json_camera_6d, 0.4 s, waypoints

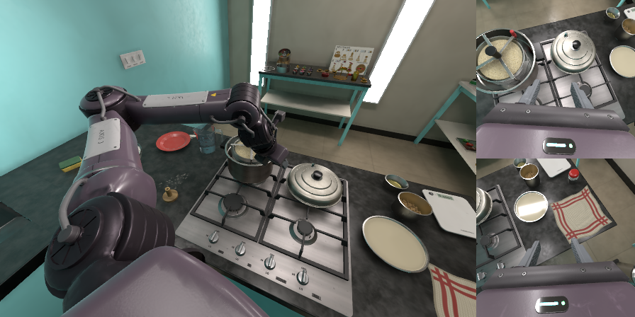R 484 307 261, 41 33 85, 70 48 -53, 62. L 127 5 598, 41 33 85, 70 48 -53, 62. Base. Head 46 42. Camera 1567, 0 -74 -67
{"right": {"position": [0.484, 0.307, 0.261], "rotation": [0.581, -0.813, 0.038, 0.702, 0.477, -0.529], "gripper": 0.062}, "left": {"position": [0.127, 0.005, 0.598], "rotation": [0.584, -0.811, 0.034, 0.698, 0.480, -0.531], "gripper": 0.062}, "base": [0.000, 0.000, 0.000], "head": [0.801, 0.731]}

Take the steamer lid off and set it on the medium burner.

{"done": true}
